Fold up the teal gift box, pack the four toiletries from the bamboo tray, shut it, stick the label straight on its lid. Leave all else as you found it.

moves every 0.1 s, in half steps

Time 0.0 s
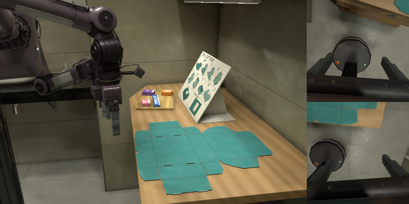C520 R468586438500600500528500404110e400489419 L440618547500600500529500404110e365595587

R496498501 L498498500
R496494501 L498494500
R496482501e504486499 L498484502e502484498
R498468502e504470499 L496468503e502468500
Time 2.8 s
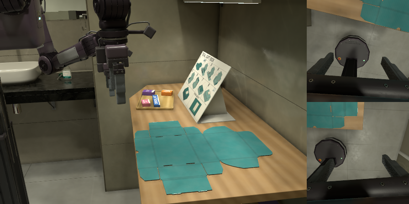C520 R477556416500600500523500403110e407460404 L455589527499600500524500403110e380565573

B525451481
B525450480
B525450480
B525451480
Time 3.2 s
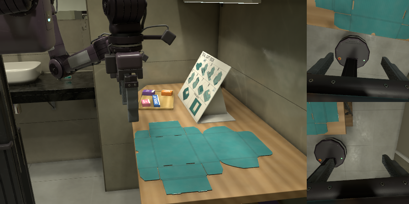C520 R486556390500600500517500402110e416460383 L471589502499600500518500402110e399565553

B524453481
B521458483
B518465486
B515472489
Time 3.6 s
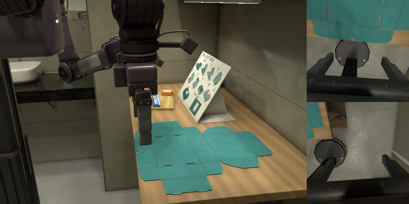C520 R493556369500600501512501401110e422460364 L483589481499600500513500401110e414566535

B511479492
B506488495
hold
hold
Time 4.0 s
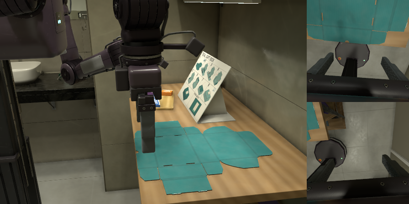C520 R494556364500600500511500401110e423460358 L486589476499600500512500401110e418566529

hold
hold
hold
hold
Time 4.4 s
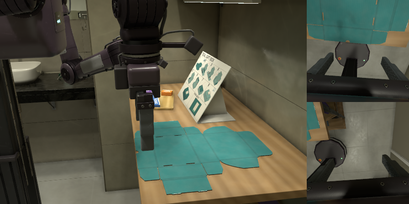C520 R494556364500600500511500401110e424460358 L486589477499600500512500401110e419565529

hold
hold
R495496505
hold
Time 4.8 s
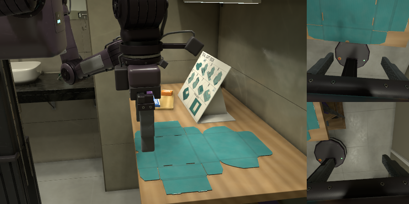C520 R494556364500600500511500401110e424460358 L486588477499600500512500401110e419566529

R496498503500500500463 L503502518499500496463
L520512553502500487500
R498498500500500500460 L533522587503500481460
L535524601502500479460
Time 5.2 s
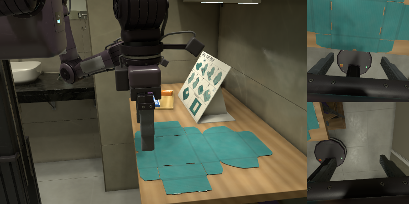C520 R494556364500600500511500401092e424460358 L491592490509600501512500401101e415567536

R495496505500500500460 L535524601502500477460
R494498503500500500460 L535524599502502477460
R496498501500500500460 L534524597502502479460
R498500500500500500462 L536522595504500479460
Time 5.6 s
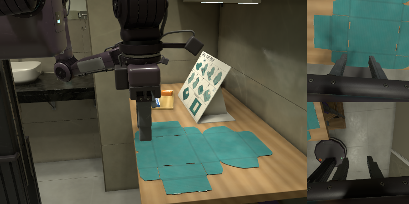C520 R494556364499600500511501401034e424460358 L499597511525597502511500401043e406567546

R498500500500500498460 L536524597504500477460
L537524599502500477464
L535524599502500477500
L534524597502500477500
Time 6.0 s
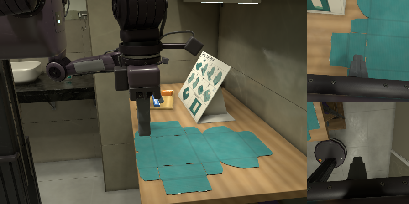C520 R494556364500600500511500401000e424460358 L507603533541591504511500401000e397567548

L530520582503500481500
L514510544
hold
hold
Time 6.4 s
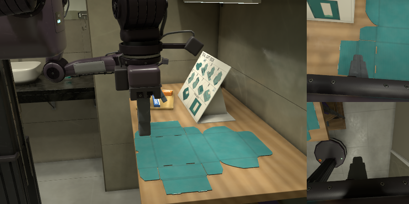C520 R494556364500600500511500401000e424460358 L510605541546588505511500401000e395567545

L498498500
L498498502
hold
R495496505
R495494505
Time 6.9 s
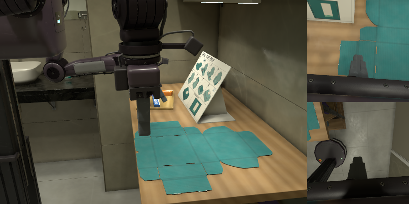C520 R493556364500600500511500401000e423460358 L511605541546588505511500401000e395567545

R494496503
hold
hold
hold
R499500504
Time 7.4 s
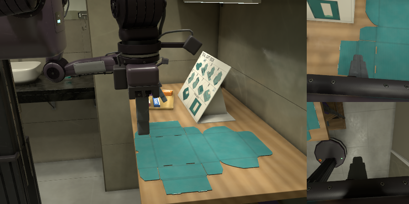C520 R493556364500600500511500401000e423460358 L511605541546588505511500401000e395567545

R503504507500496500500
R508512511501492496500
R514520518505490493500
R521526525506486491500e508532486
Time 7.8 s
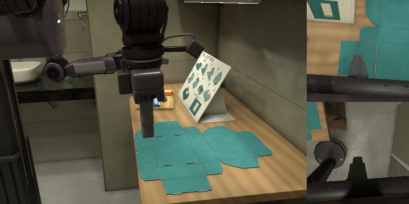C520 R496559367503600502516502401000e424462357 L511605541546588505511500401000e395567545

R528532531506482487500e512542486
R534538538505480485500e511548484
R539542546507478482500e511554484
R544544553508478478500e512562486
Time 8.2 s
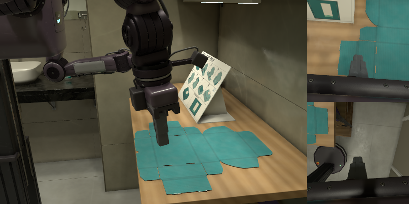C520 R504567375513599508531504405000e426472354 L511605541546588505511500401000e395567545

R546546563510478476500e512568488
R550544570509476474500e510578488
R552542574509478470500
R554538580508482468500
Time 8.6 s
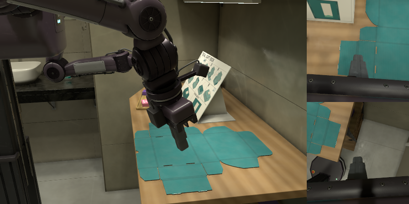C520 R515578389529594519548503412000e429488351 L511605541546588505511500401000e395567545

R554534583508486468500
R552528584508488466500
R552522582506492466500e499602516
R548516581504498469500e497610525
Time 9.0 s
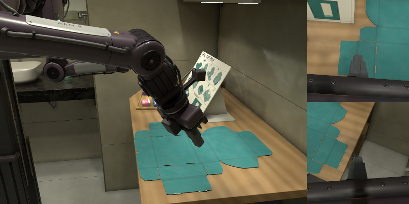C520 R527585407549583527556495417000e429509353 L511605541546588505511500401000e395567545

R545512575505504471500e494606534
R539508568503508473500e491600540
R531508559501512475500e486598547
R524508552501516482500e484594554
